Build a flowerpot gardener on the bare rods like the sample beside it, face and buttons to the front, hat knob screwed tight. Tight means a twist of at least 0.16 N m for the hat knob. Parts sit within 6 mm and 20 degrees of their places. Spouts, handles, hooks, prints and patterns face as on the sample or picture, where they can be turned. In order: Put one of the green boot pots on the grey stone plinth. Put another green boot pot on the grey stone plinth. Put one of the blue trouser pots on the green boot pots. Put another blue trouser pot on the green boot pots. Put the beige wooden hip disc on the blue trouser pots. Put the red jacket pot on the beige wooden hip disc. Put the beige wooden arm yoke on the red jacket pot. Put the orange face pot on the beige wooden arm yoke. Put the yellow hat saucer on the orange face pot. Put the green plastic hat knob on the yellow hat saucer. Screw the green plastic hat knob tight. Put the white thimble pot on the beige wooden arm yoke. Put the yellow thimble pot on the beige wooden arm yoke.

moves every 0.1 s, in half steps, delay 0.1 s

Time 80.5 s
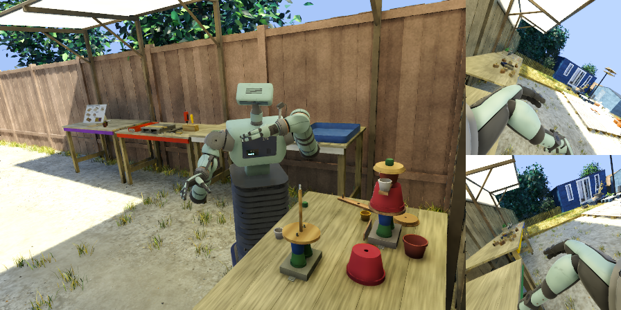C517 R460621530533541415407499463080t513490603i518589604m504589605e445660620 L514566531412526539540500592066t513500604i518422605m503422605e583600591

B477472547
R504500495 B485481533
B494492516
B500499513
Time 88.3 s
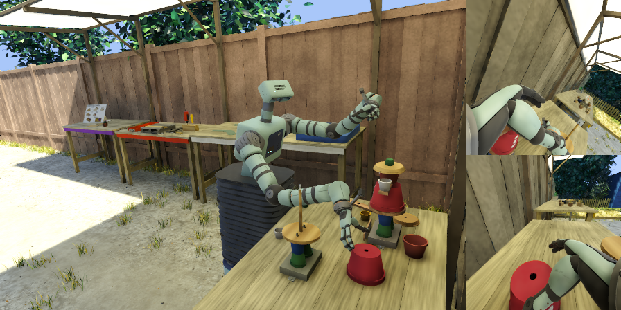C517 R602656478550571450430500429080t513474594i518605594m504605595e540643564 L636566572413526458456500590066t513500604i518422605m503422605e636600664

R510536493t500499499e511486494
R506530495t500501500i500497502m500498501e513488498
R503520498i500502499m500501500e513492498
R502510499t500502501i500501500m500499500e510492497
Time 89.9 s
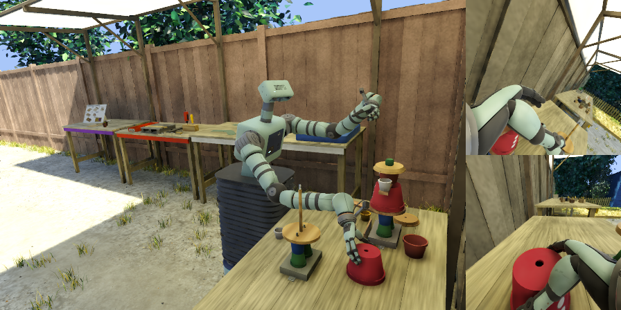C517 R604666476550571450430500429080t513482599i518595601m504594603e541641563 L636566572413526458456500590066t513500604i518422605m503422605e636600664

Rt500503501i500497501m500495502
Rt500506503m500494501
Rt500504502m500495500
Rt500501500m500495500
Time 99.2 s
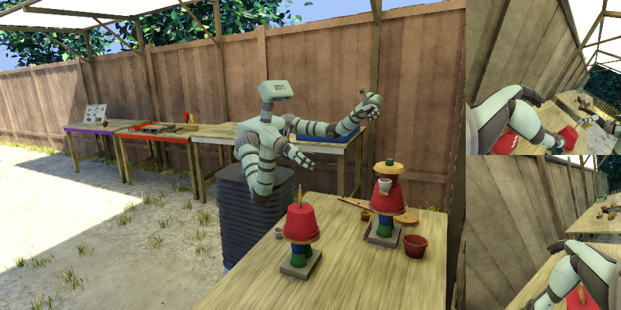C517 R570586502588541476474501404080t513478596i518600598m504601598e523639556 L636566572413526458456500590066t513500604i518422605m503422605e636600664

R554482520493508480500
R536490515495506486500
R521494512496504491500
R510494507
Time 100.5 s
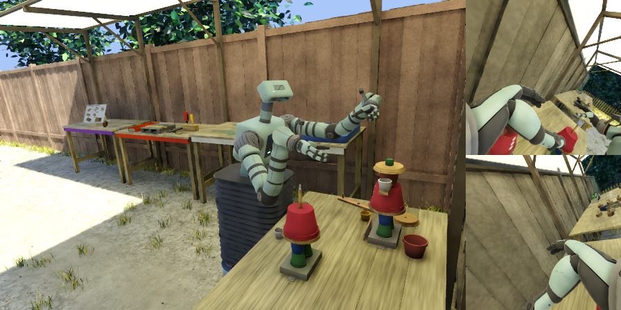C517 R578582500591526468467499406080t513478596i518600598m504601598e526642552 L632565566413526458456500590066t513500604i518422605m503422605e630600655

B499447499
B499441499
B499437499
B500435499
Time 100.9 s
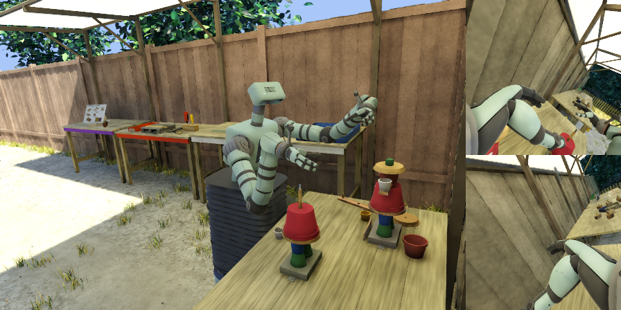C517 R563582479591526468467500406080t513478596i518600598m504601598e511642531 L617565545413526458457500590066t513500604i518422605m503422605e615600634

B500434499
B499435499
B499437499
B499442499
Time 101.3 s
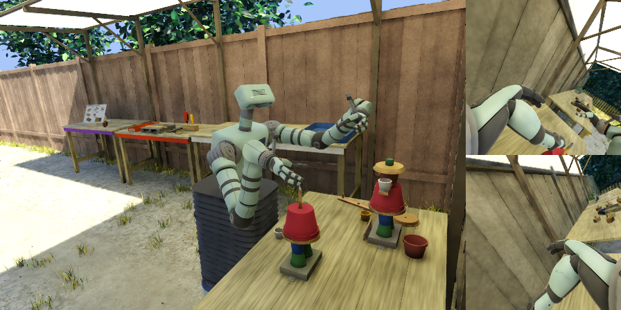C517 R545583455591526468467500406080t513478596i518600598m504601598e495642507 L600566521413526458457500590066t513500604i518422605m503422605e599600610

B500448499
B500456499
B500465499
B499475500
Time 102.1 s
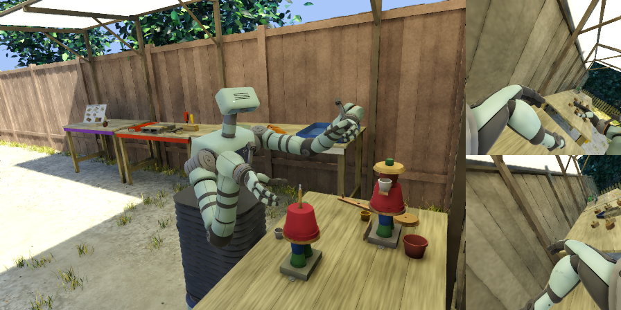C517 R529583433591526468466500406080t513478596i518600598m504601598e481641488 L584565498413526459457500590066t513500604i518422605m503422605e586600591

hold
hold
hold
hold
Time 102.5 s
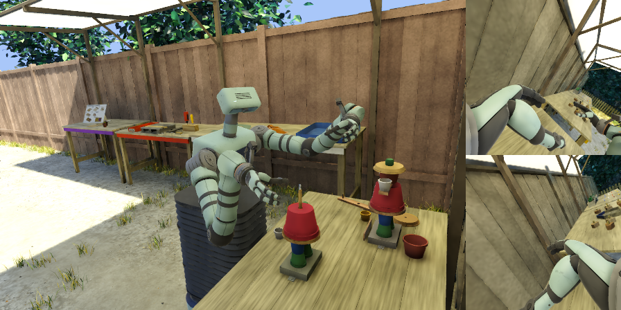C517 R529583433591526468466500406080t513478596i518600598m504601598e481642488 L585566499413526459457500590066t513500604i518422605m503422605e586600591

hold
hold
hold
L501504512500496497500t500495500i500504500m500504500
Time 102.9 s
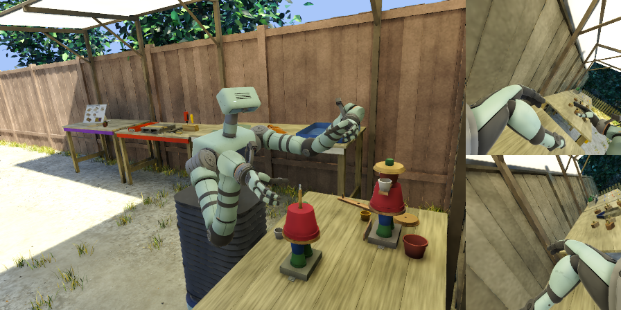C517 R530583433591526468466500406080t513478596i518600598m504601598e481642488 L585566499413526459457500590066t513500604i518422605m503422605e586600591

L505512521502492496500i500505500m500505500
L515522534502488493500t500495500m500505500
L521532545506484491500t500495500i500505500m500505500
L526544555508478487500i500502500m500501500
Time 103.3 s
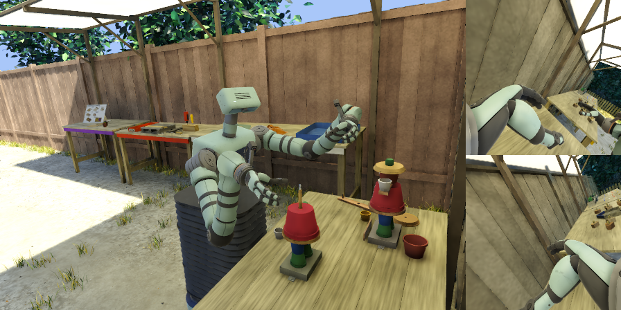C517 R530583433591526468466500406080t513478596i518600598m504601598e481642488 L587570504417531453450500587056t513495604i518427605m503427605e590608597

L529552566509474486500t500492500i500505500m500502500
L531556572511472484500t500499500i500501500m500501500
L534560572514470485500t500496500i500504500m500503500
L534560572515470486500t500502500i500499500m500501500e516546568
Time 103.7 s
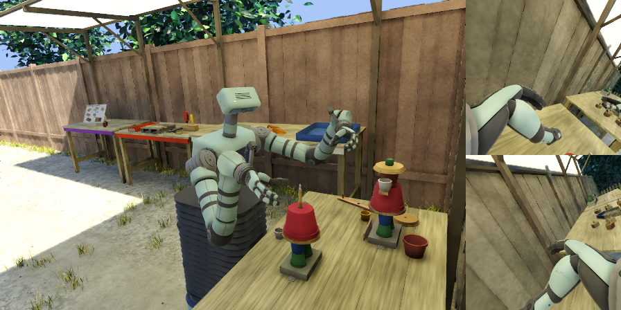C517 R530583433591526468467500406080t513478596i518600598m504601598e481642488 L593581515430541441436501576048t513490605i517430605m503429605e595617608

L534560572515470486500e510544564
L535560571515470486500
L534562569516472488500
L534560569517470490500
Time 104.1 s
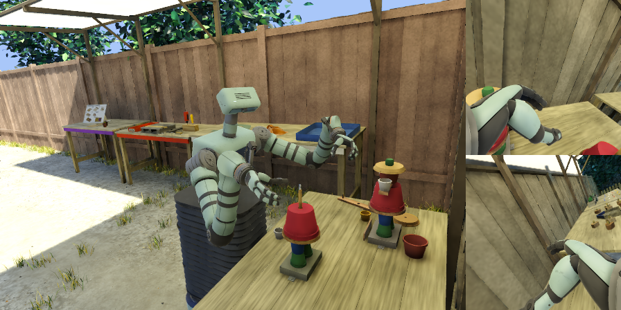C517 R530583433591526468467500406080t513478596i518600598m504601598e481642488 L601595530451554432419501559049t513491605i517430605m503430605e598627624

L535560571518470491500
L534560569518470491500e497522560
L533560568520470493500e493522555
L533562568520470493500
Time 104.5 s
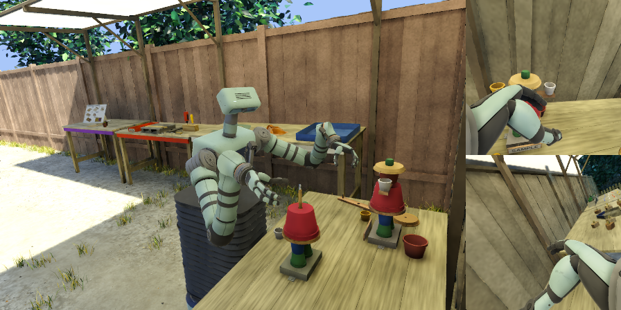C517 R530583433591526468467500406080t513478596i518600598m504601598e481642488 L610610545471566430408500539049t513491605i517430605m503430605e598633639

L533562568521470495500
L534562567522470496500
L534560567520468497500
L534560567520468497500
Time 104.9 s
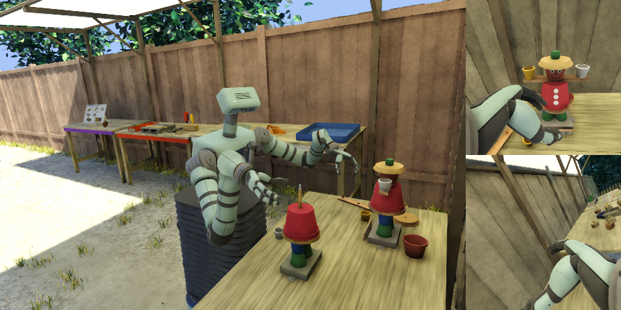C517 R530583433591526468466500406080t513478596i518600598m504601598e481642488 L618624560489577437401500517049t513491605i517430605m503430605e596636652

L534560567520470497500
L533560565520470500500
L533562565521468502500
L536562565521468502500
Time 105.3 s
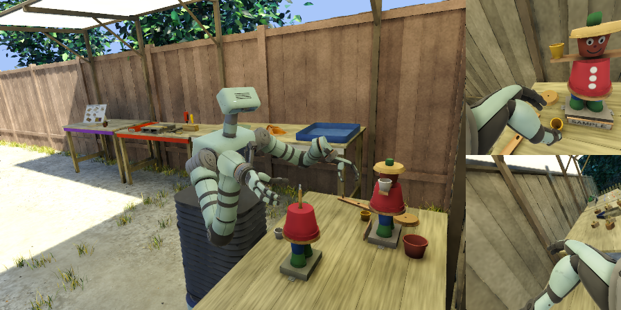C517 R530583433591526468466500406080t513478596i518600598m504601598e481642488 L626639575503585448400500493049t513491605i517430605m503430605e592638661

L536560565520470503500
L536560565519470506500
L535562564519468506500
L535560564519470506500
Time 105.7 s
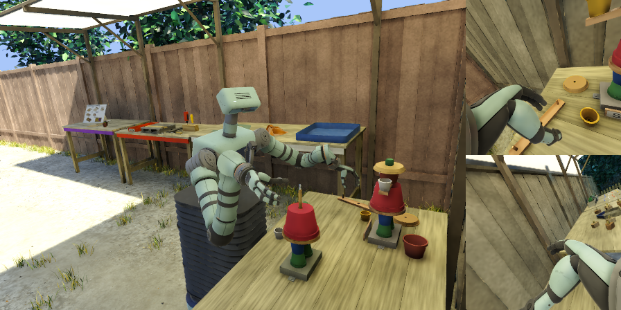C517 R530583433591526468466500406080t513478596i518600598m504601598e481642488 L635655592512593465406499467049t513491605i517430605m503430605e589641668

L534556562518472507500
L529548553515474506500
L522538543512478506500
L515526531508486504500
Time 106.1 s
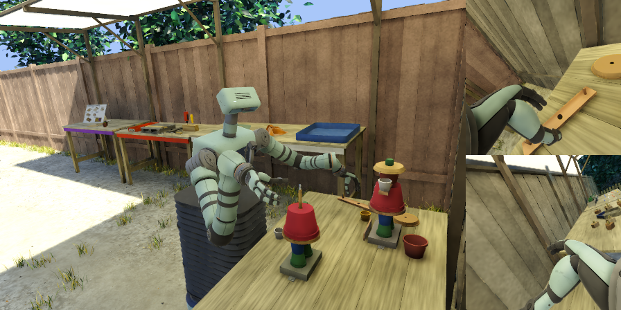C517 R530583433591526468466500406080t513478596i518600598m504601598e481642488 L642667605512597479414500449049t513491605i517430605m503430605e587643669

L509516518504492502500
L504506509503496500500
hold
hold
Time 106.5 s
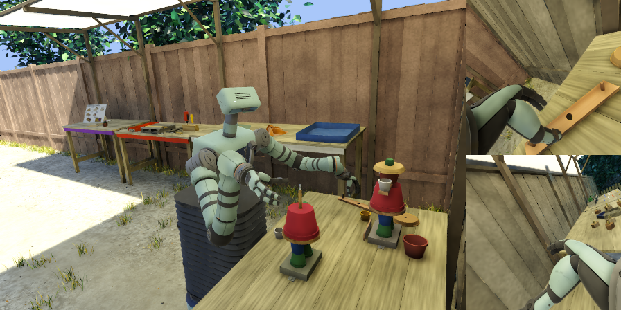C517 R530583433591526468466500406080t513478596i518600598m504601598e481642488 L644671608512598483417500444049t513491605i517430605m503430605e586643669

hold
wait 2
L498496497
hold
hold
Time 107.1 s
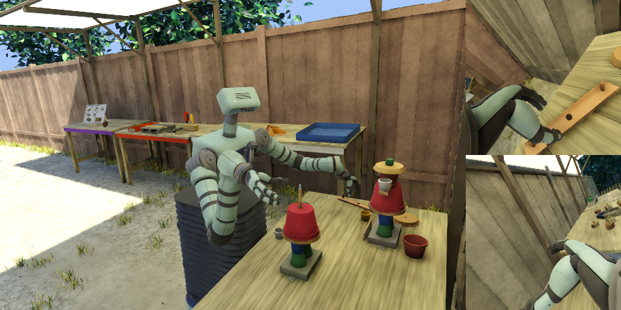C517 R530583433591526468466500406080t513478596i518600598m504601598e481642488 L644671608512598483417500444049t513491605i517430605m503430605e587644668

hold
L500508500
L500520497
L500532497
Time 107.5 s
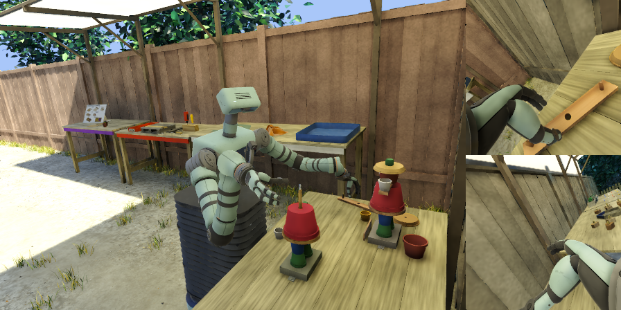C517 R530583433591526468466500406080t513478596i518600598m504601598e481642488 L645673607512598483417500444049t513491605i517430605m503430605e586644668

L502540496
L502536496
L500526497
hold
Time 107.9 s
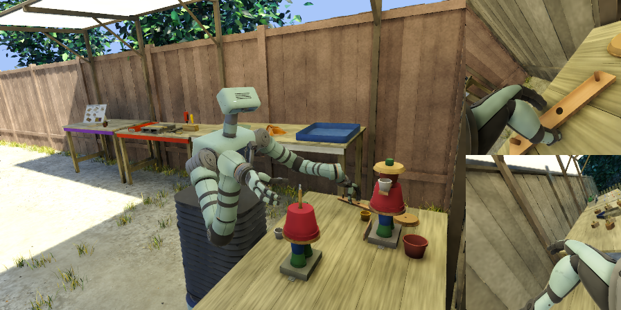C517 R530583433591526468466500406080t513478596i518600598m504601598e481642488 L645681606512598483417500444049t513491605i517430605m503430605e585646667

L498502501
hold
L498498501
Lt500497500i500503500m500503500
Lt500495500i500505500m500505500
hold
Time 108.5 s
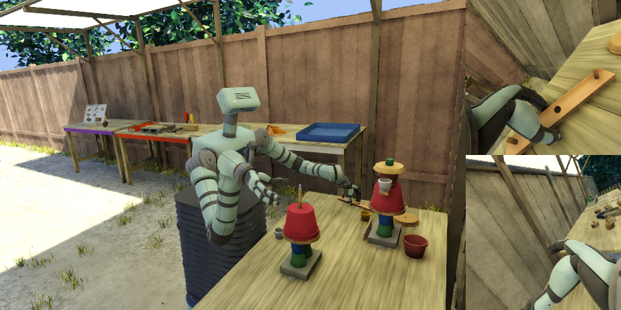C517 R530583433591526468466500406080t513478596i518600598m504601598e481642488 L645682606512598483417500444047t513490605i517431605m504431605e585646667

Lt500496500i500505500m500505500
Lt500496500i500505500m500505500
Lt500496500i500505500m500505500
Lt500496500i500505500m500505500
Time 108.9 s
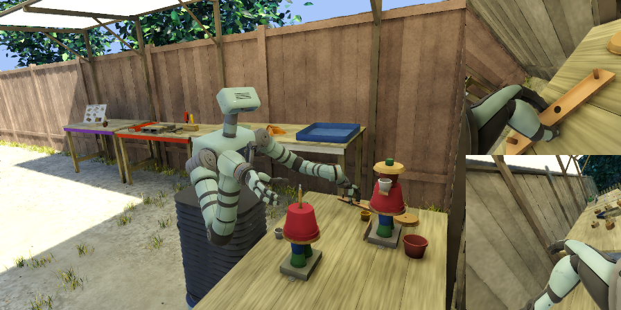C517 R530583433591526468466500406080t513478596i518600598m504601598e481642488 L645682606512598483417500444034t513484605i517438605m504437605e585646667

Lt500496500i500505500m500505500
Lt500496500i500505500m500505500
Lt500501500i500501500m500505500
Lt500495499i500504499m500501500
Lt501483496i500510497m500503499
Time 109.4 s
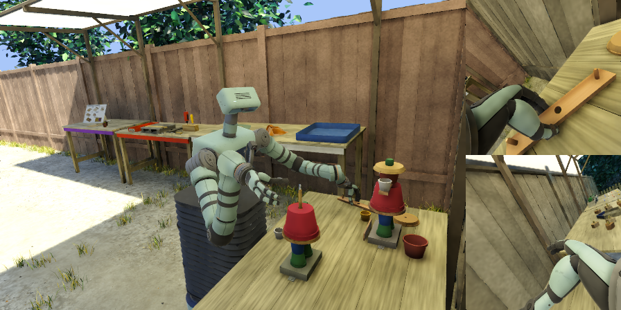C517 R530583433591526468466500406080t513478596i518600598m504601598e481642488 L645682606512598483417500444030t513484605i517441606m504442605e585646667

Lt502473492i500516495m500506498
Lt502472491i499517494m500508497
L498496501i499518494m500509497
L498486501t503473491
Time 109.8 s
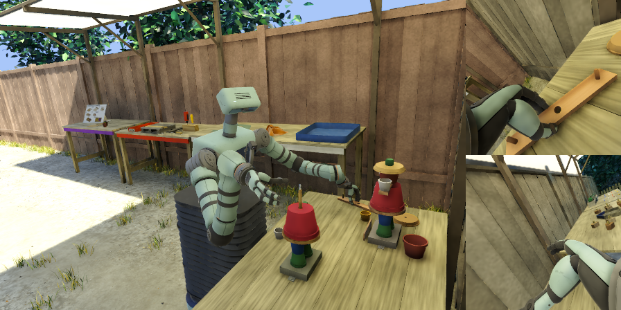C517 R530583433591526468466500406080t513478596i518600598m504601598e481642488 L645682606512598483417500444026t513481604i517442605m504442605e585646667

L497474500
L494458492500504500500e511490494
L488442484500510500500e514486492
L480428470499516498500e515486486
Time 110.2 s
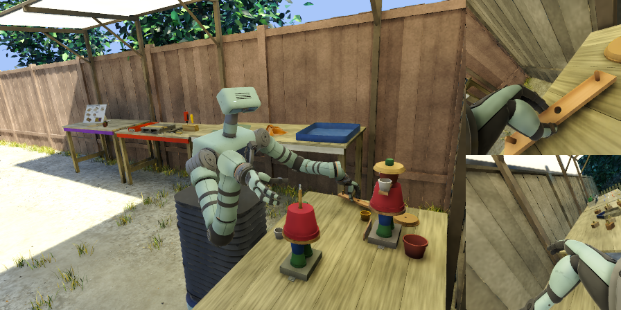C517 R530583433591526467466500406080t513478596i518600598m504601598e481642488 L644675605511598483416500446026t513481604i517443605m504442605e586645667

L473420457497522500500e517486480
L469416451497528500500e521484472
L466414448497530500500e523482468
L466414448497530500500e524478462
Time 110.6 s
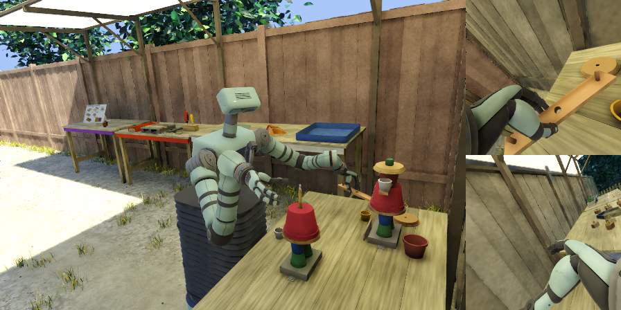C517 R530583433591526467466500406080t513478596i518600598m504601598e481642488 L639659595509597479408500462026t513481604i517443605m504442605e590642663

L465414446497528500500e525474457
L464418445497528500500
L460420443498528501500
L454422442498528501500e537436463
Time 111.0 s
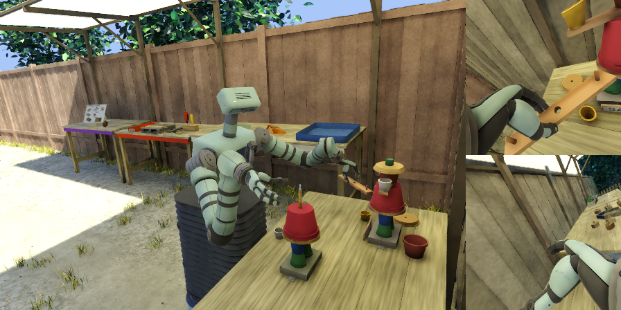C517 R530583433591526467466500406080t513478596i518600598m504601598e481642488 L631641583504597476401500483026t513481604i517443605m504442605e595636655

L450426440500526500500e541414475
L446432440500526500500e535412469
L443436440498526501500e525426459
L441442437498524501500e517440445
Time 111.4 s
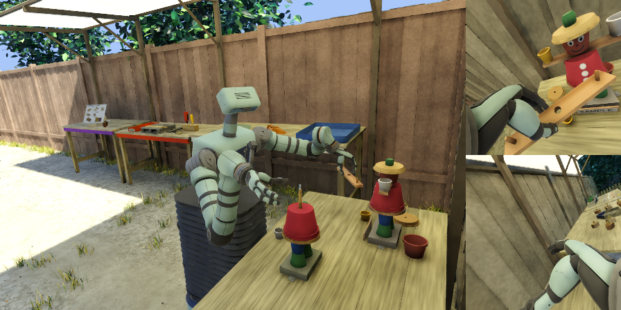C517 R530583433591526467466500406080t513478596i518600598m504601598e481642488 L620626569500597477400500503026t513481604i517443605m504442605e603620647

L438444434498522501500e510438440
L436446433501522502500
L432446436501522502500
L432450436500522500500
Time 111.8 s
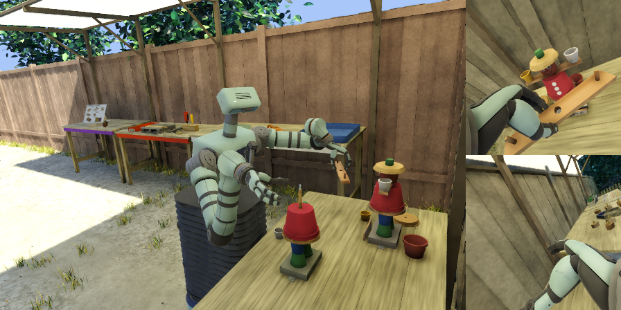C517 R530583433591526467466500406080t513478596i518600598m504601598e481642488 L605613552495598478402500522026t513481604i517443605m504442605e606602631

L434450434500522500500e487452432
L434450434498522501500
L435450436498522501500
L434452434500520500500e467476425
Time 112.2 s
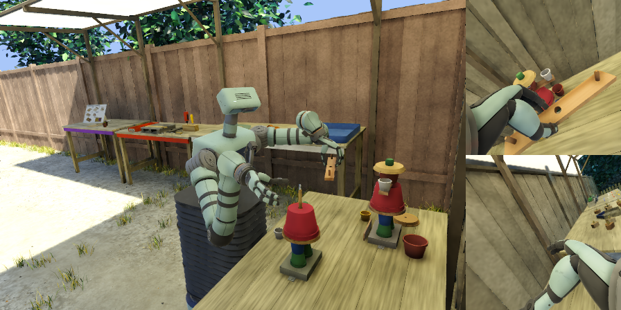C517 R530583433591526467466500406080t513478596i518600598m504601598e481642488 L591603537491598480407500538026t513481604i517443605m504442605e602591616

L433454433500520500500e460482423
L432458431499520498500e456486423
L432466431499518498500e451488427
L433474430498514501500e444492427
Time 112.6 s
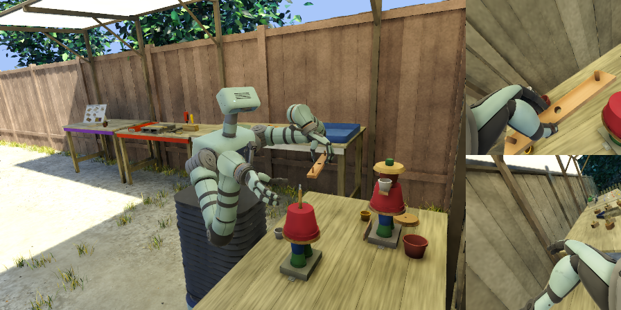C517 R530583433591526467466500406080t513478596i518600598m504601598e481642488 L578595523490598482413500549026t513481604i517443605m504442605e595587603

L432480428498510501500e438494429
L432496428497506500500e436496433
L437508432e439488448
L450514442e449490461
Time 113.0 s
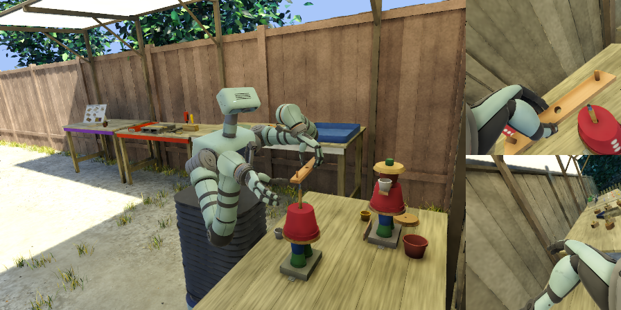C517 R530583433591526467466500406080t513478596i518600598m504601598e481642488 L563593506488598484417499555026t513481604i517443605m504442605e582584588

L462516459
L478522477
L491520492
L498512501
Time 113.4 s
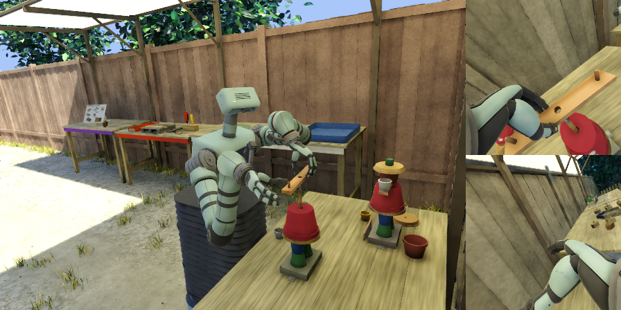C517 R530583433591526468466500406080t513478596i518600598m504601598e481642488 L556598498489598483416500555026t513481604i517443605m504442605e573583581

hold
hold
hold
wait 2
L502496506
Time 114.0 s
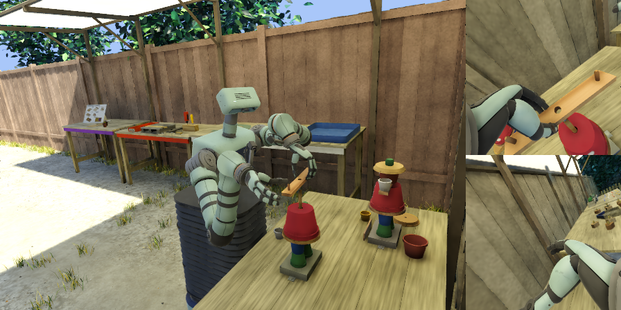C517 R530583433591526468466500406080t513478596i518600598m504601598e481642488 L556599497488598482416500555026t513481604i517443605m504442605e573584581

hold
L499498506t504473490
L499498506
hold
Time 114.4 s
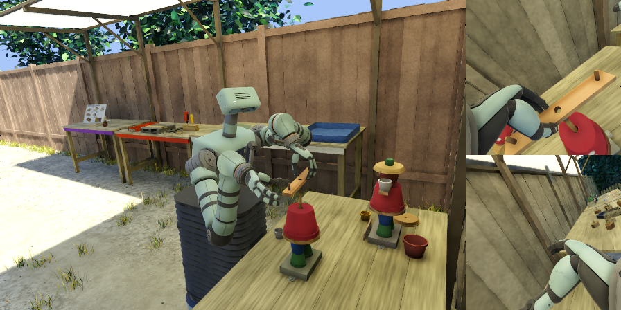C517 R530583433591526468466500406080t513478596i518600598m504601598e481642488 L556599498488598482417500555026t514481604i517442605m504442605e574584581

hold
L499498506498502501500
L499498506497502502500
L499500506496502501500
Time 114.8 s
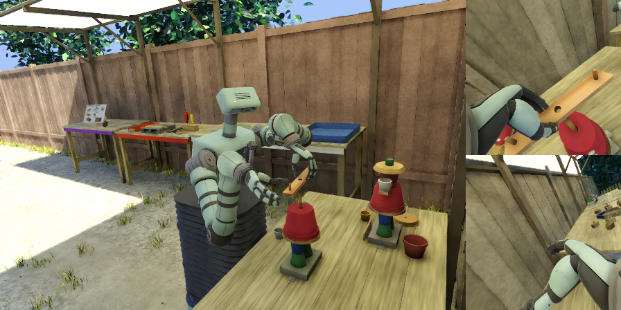C517 R530583433591526468466500406080t513478596i518600598m504601598e481642488 L556600498487597482417500556026t514480604i517442605m504442605e574585581

L498502507496502501500
L499506506
L498510504498500501500
L498514504
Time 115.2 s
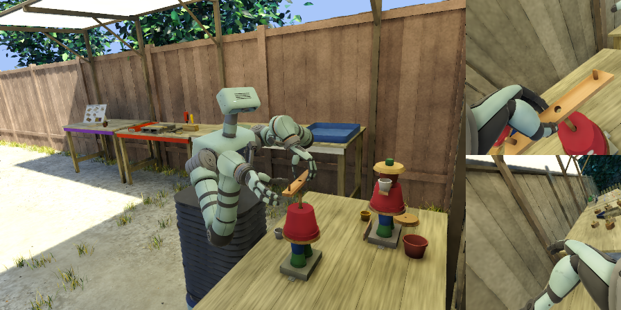C517 R530583433591526468466500406080t513478596i518600598m504601598e481642488 L556601498487597480417501556026t514480604i517442605m504442605e576587582

L500514503
L500514503
L498516504
L499522506
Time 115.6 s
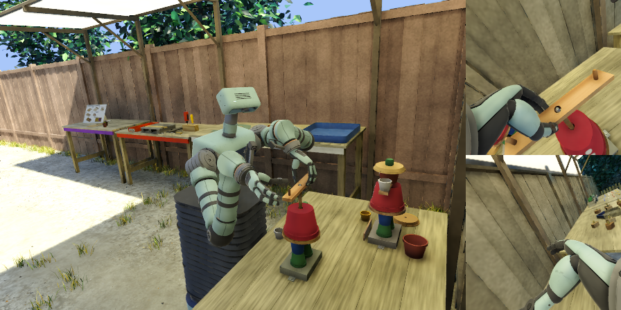C517 R530583433591526468466500406080t513478596i518600598m504601598e481642488 L556606498487597480417501556026t514480604i517442605m504442605e576590582

L501526504
L500538503
L498548504t502473491m500509497
L498548504
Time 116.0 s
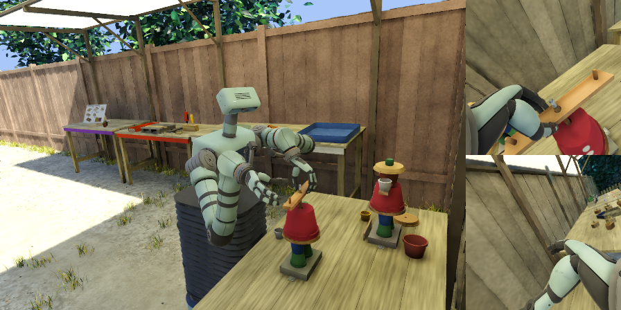C517 R530583433591526468466500406080t513478596i518600598m504601598e481642488 L556613498487597480417501556026t514480604i517442605m504442605e577594583

L500542503
L500530503
L499520506
hold
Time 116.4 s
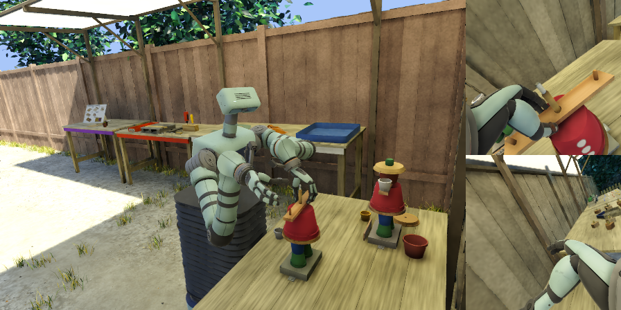C517 R530583433591526468466500406080t513478596i518600598m504601598e481642488 L556623498487597480417501556026t514481604i517442605m503442605e578601584

L500498503
L500496503
hold
Lt501479494i500514496m500507498
Lt500493499i500505499m500502499
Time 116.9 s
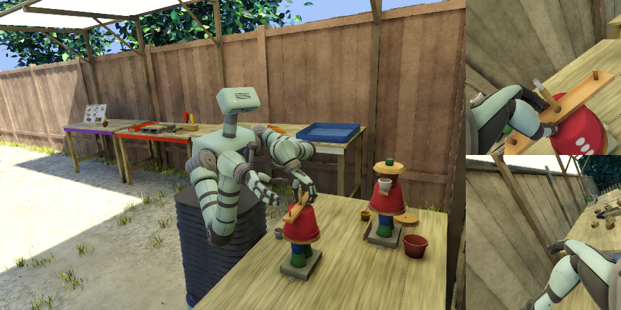C517 R530583433591526468466500406080t513478596i518600598m504601598e481642488 L556623498487597480417501556026t514481604i517442605m503442605e578601584

Lt500501500i500499500m500499500
Li500498500
Lt500501500i500498500m500498500
Lt500502500i500498500m500497500
Lt500505500i500495500m500494500
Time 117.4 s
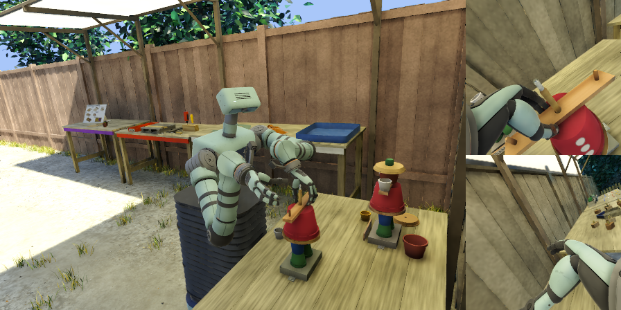C517 R530583433591526468466500406080t513478596i518600598m504601598e481642488 L556623498487597480417501556031t513483605i518440605m503440605e578601584

Lt500509500i500490500m500490500
Lm500492500
Lt500504500
hold
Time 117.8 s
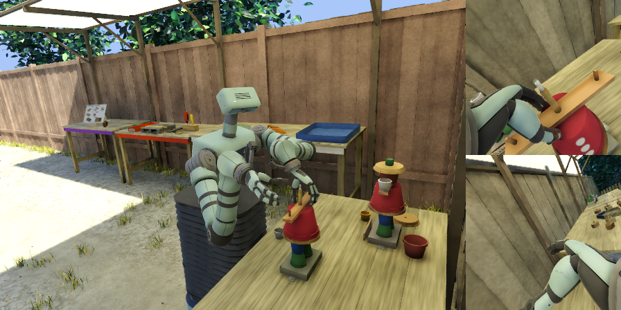C517 R530583433591526468466500406080t513478596i518600598m504601598e481642488 L556623498487597480417501556048t513491605i518431606m503430605e578601584

hold
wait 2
L502486506t500505500i500495500m500495500
L504474509t500511500i500489500m500489500
L509458516t500515499i500485499m500485500
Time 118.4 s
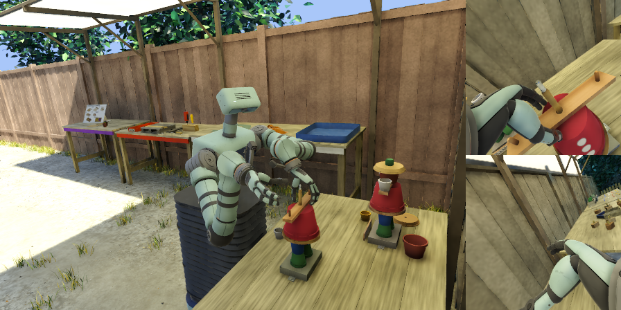C517 R530583433591526468466500406080t513478596i518600598m504601598e481642488 L557621499487597480417501556059t513496605i518424606m503425605e579600584

L518448524498498501500t500514498i500489499m500486500
L537458540495492504500i500492499
L560472555491486504500
L573490565489480506500
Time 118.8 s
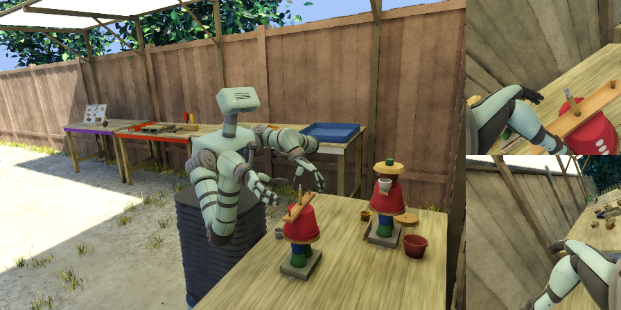C517 R529583433591526468466500406080t513478596i518600598m504601598e481642488 L563613505486596476415501553081t513509603i518412604m503412605e583597588

L581500569490476507500e554524567
L582502571490474507500e550524570
L580500571491472504500e545516571
L578496572492470503500e540508570
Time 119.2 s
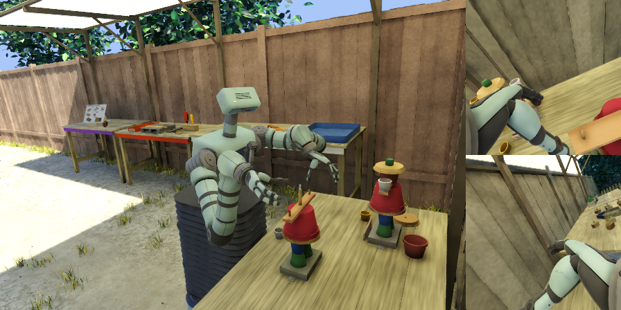C517 R530583433591526468467500406080t513478596i518600598m504601598e481642488 L580613519487593465407501537081t513510603i518411604m503411605e595600603

L581494572492468503500e534504569
L579488573491468502500
L579486573493466500500
L578484572496466501500
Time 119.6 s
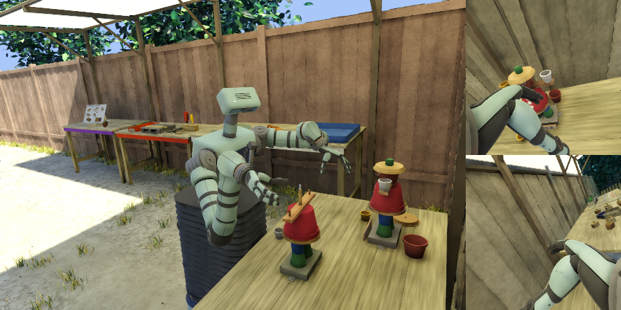C517 R530583433591526468467500406080t513478596i518600598m504601598e481642488 L600611536496590456401501510081t513510603i518411604m503411605e604600623

L575484571496466501500
L575484571494466499500e511492559
L577484570494466499500e508496554
L577482570494466499500e505494554
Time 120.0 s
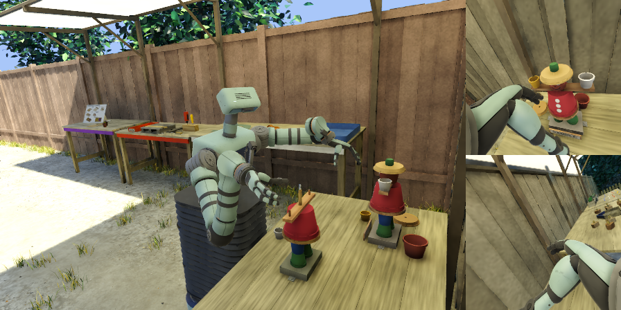C517 R530583433591526468467500406080t513478596i518600598m504601598e481642488 L615608550506588453401500488081t513510603i518411604m503411605e606597634

L577482570494466499500e502490550
L575484571495466496500e501492544
L574484570495466496500
L576482568495466496500
